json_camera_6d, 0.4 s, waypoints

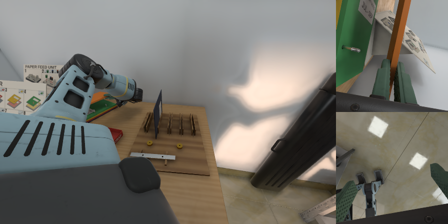R 475 305 -63, 0 84 54, 56 45 -70, 110. L -390 -100 713, -98 0 20, -11 -86 -50, 8. Base. Head 56 33. Camera 408, 0 -84 -54
{"right": {"position": [0.475, 0.305, -0.063], "rotation": [0.829, -0.304, 0.470, 0.560, 0.448, -0.697], "gripper": 0.110}, "left": {"position": [-0.390, -0.100, 0.713], "rotation": [-0.172, 0.512, -0.842, -0.107, -0.859, -0.500], "gripper": 0.008}, "base": [0.000, 0.000, 0.000], "head": [0.977, 0.571]}

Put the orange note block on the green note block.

{"right": {"position": [0.475, 0.306, -0.064], "rotation": [0.829, -0.304, 0.470, 0.560, 0.449, -0.697], "gripper": 0.110}, "left": {"position": [-0.394, -0.098, 0.717], "rotation": [-0.152, 0.528, -0.836, -0.108, -0.849, -0.517], "gripper": 0.000}, "base": [0.000, 0.000, 0.001], "head": [0.976, 0.571]}
